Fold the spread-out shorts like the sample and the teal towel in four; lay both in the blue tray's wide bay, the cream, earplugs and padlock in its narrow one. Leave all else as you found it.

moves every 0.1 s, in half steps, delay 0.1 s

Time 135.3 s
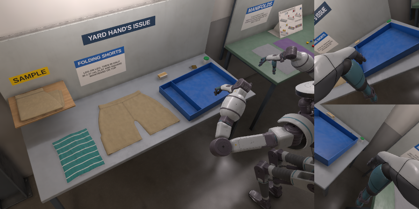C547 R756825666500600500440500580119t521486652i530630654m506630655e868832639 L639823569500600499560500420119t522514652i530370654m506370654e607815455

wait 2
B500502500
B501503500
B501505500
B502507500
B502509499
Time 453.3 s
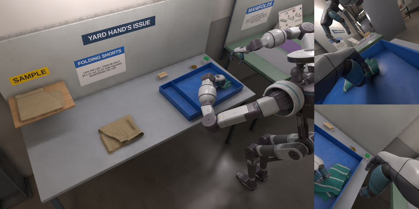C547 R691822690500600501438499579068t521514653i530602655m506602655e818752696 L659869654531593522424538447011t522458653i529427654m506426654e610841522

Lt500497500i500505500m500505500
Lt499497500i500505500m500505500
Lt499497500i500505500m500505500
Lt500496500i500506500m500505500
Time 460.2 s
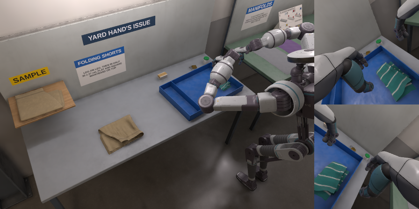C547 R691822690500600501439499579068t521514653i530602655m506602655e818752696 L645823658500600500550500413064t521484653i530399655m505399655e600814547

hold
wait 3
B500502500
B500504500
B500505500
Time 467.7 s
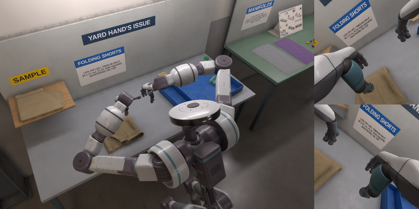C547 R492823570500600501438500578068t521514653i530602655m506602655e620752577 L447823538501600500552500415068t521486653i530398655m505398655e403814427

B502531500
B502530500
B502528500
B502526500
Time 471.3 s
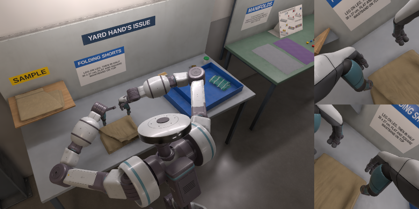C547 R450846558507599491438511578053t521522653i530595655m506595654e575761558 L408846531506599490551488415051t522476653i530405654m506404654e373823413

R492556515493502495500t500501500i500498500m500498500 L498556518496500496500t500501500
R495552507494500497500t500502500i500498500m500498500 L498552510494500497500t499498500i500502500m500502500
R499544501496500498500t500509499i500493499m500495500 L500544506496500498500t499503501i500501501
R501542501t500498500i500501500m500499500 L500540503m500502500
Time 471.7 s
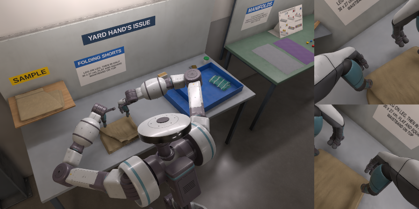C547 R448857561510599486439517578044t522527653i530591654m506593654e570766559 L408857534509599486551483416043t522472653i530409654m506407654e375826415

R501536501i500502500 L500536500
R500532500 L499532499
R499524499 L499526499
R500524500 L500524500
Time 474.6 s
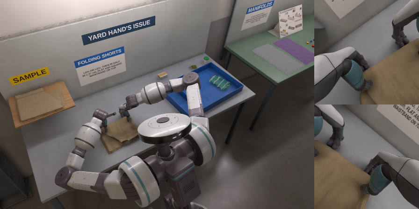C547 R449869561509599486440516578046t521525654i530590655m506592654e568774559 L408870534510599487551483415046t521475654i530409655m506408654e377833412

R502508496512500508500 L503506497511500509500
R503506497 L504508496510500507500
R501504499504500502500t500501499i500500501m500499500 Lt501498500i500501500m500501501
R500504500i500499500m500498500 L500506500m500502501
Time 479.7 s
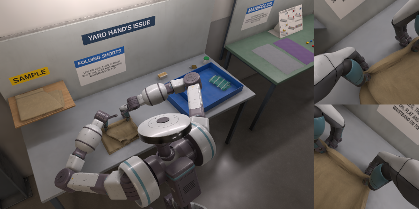C547 R450869558509599487439515578003t522547652i528570654m506571654e570775559 L410869531508599487551485415004t522454652i530429653m506428653e377834410

R501472499494500497500 L501472499494500497500t503472488
R500466497494500497500i498477490m501490496 L501466499
R500462497494500497500t502533486 L501464499496500496500
R502462496 L503462497496500496500
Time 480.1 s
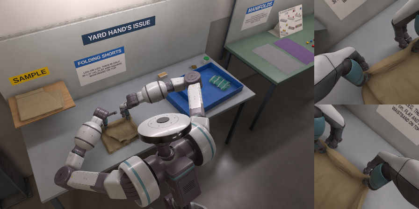C547 R451863558510598484440519577003t521546653i529569655m506570654e571772559 L410864531510598485551482416004t522454652i530429653m506428653e377831413

R506464495497500497500 L503462494494500497500
R507462493496500496500t506533486 L506462492
R507460493e503472497 L506460492496500498500
R506462492497500497500 L505462490496500498500
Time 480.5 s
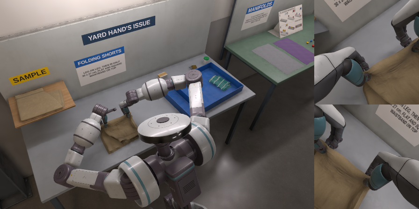C547 R452856556512598482440522577003t519546653i525569654m506570654e572768559 L411856530512598482550478416004t522454652i530429653m506428653e376829415

R506466492497500497500 L505464490496500498500
R506468492494500497500 L505470490497502497500m500508497
R506470492 L506470492497502497500e493482507
R507474490497500497500 L506474492496500498500
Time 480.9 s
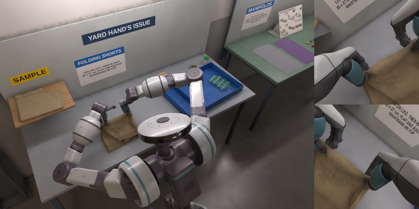C547 R453849554514597480440525576003t520546653i525569654m506570654e573764559 L412849528514597480549476416004t522454652i530429653m506428653e375826416

R507480493 L506478492t503471488
R503486497499500499500 Li499520492
L500496497499500499500m501508496
R500500500 Lm501509496
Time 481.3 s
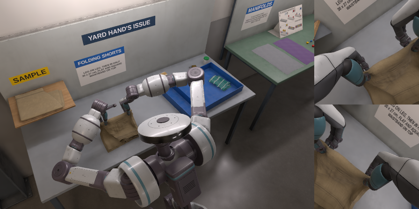C547 R454845553515597479440526576003t520546653i525569654m506570654e574762558 L414846527514597479550474417004t522453652i531429654m505428653e374823417

hold
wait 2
R501498499 L500498500
R504490496 L502490496
R506480492 L506480492
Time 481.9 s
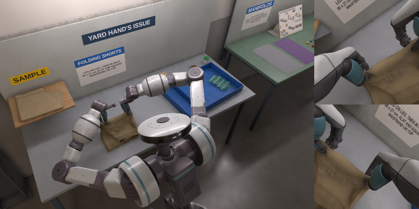C547 R454846553515597479440526576003t520546653i525569654m506570654e574762558 L413846527515596478549474417004t523454652i531429654m506429653e375823417

R509472486501500501500 L509470486501500501500
R509468483 L512466484
R511464482e512478495 L513464482e496494498
R512460481e512474495 L513462482e493484501
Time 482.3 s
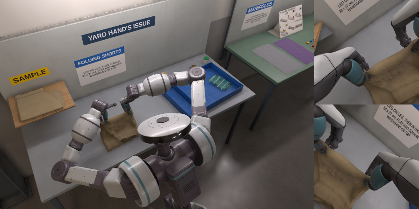C547 R455841551514597479440525576003t520546653i525569654m506570654e576760558 L415841525514597479550475417004t523454652i531429654m506429653e374822417

R514458479501500499500 L513458482500500500500e490478501
R514454479503500500500 L515454481501500501500e485462498
R514452476 L516450479e479448495
R514448476501500501500 L517448477501500501500e473434492
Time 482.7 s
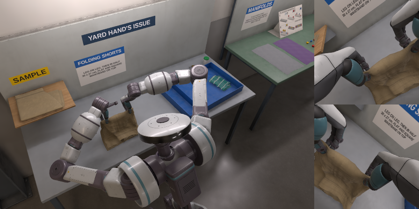C547 R457833547514597480440524576003t520546653i525569654m506570654e578755557 L418833521514597480550476417004t523454652i531429654m506429653e372818417

R515448475 L517446477e474432489
R517446477501500501500 L517446477503500500500e476428489
R515442475504500502500 L517442477504500502500e481428491
R517444474504500502500 L518444475506500503500e486444494
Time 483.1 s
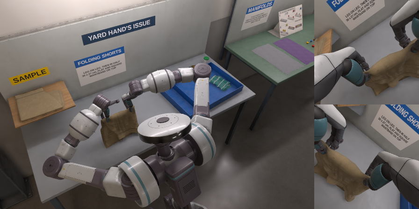C547 R460822542513598482440522577003t520546653i525569654m506570654e582751555 L421822517512597481550478416004t523454652i531429654m506429653e367804415

R515442475506500503500m500490495 L518442475e488444492
R517444477506500503500 L518444475504502502500e489440491
R515444478506500503500 L517442477504500504500e489442491
R515448478503500503500 L514446476504500504500e491442490
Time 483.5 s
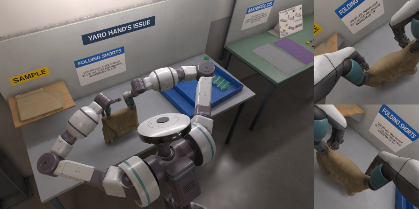C547 R463811537510598486439518578003t519546653i525569654m506570654e586745553 L425811512510598485550482416004t523453652i531429654m506428653e364792413

R512448478503500503500 L514448479504500502500e492440488
R514452479504500502500 L514452479504500502500e495450491
R513454482504500502500 L513454482e497464497
R512458484 L511458482503500503500e497472497
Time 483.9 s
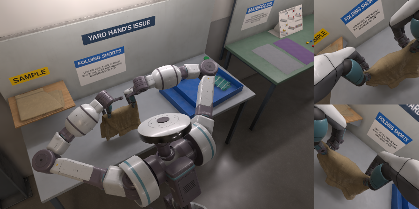C547 R466801533508599488439514578003t519546653i525569654m506570654e589741551 L427801508508599488551486415004t523453652i531429654m506428653e363781411

R509460486501500501500 L509460486e497460494
R509468486503500500500 L508466488501500501500e495452486
R506480492 L505478493e496460487
R502492496 Le498482491
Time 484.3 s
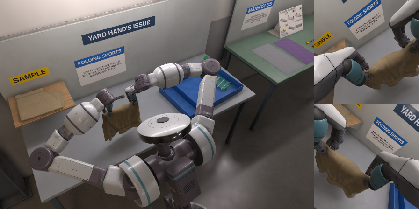C547 R468793530507599490439512578003t519546653i525569654m506570654e591738550 L429794505506599490551488415004t523453652i531429654m506428653e362773410

R499500501500500500500
hold
hold
R501498499
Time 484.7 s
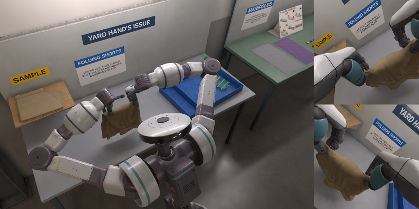C547 R469793530507599491439512578003t519546653i525569654m506570654e591737550 L429793504507599490551488415004t523453652i531429654m506428653e362771409

L501496499
R502496496
hold
hold
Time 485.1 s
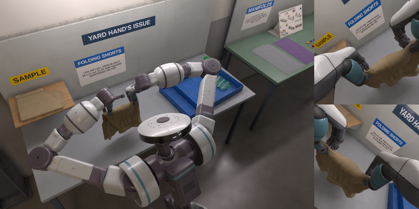C547 R469792530507599491439511578003t519546653i525569654m506570654e591737550 L430792504507599490551488415004t523453652i531429654m506428653e362771409

hold
hold
L501498499
hold
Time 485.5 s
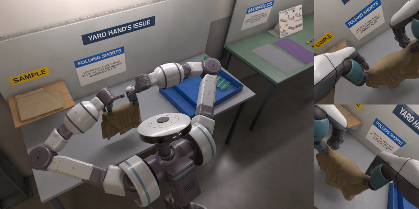C547 R469792529507599491439512578003t519546653i525569654m506570654e591737550 L430792504507599490551488415004t523453652i531429654m506428653e362771409

hold
hold
hold
hold
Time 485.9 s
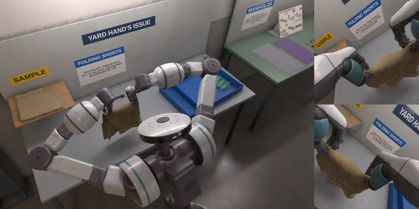C547 R469792529507599491439512578003t519546653i525569654m506570654e591737550 L430792504507599490551488415004t523453652i531429654m506428653e362771410

hold
hold
hold
hold
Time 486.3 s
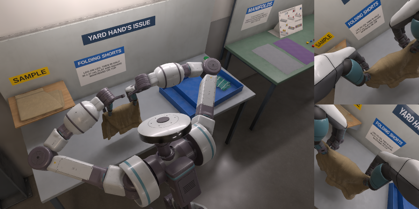C547 R469792529507599491439512578003t519546653i525569654m506570654e591737550 L430792504507599490551488415004t523453652i531429654m506428653e362771410

hold
hold
hold
hold
